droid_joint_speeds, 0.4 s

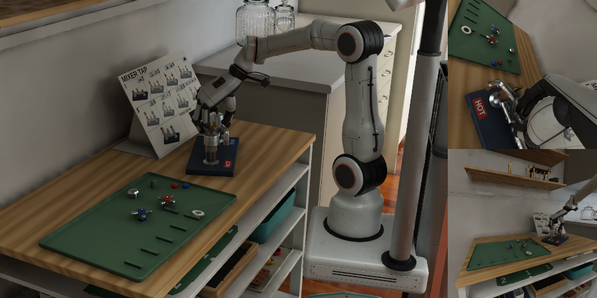R joints 38 1 109 19 66 -114, 522 -228 108, 7 -18 -98, 81 59 -5, 22, tips 22 42 176, 35 83 179, 8 88 178, -14 60 80, -31 59 73. Torso joints 296. Base. Camera 106 1601 857, 19 -90 -40, -98 -21 1

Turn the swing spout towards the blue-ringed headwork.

[-0.01, -0.08, -0.13, -0.14, 0.13, 0.19, 0.70, 0.000, -0.002, 0.000, -0.002, 0.014, -0.003, 0.000, 0.012, 0.000, 0.000, -0.005, 0.015, 0.000, -0.004, 0.012, 0.000, 0.000, 0.000, 0.000]
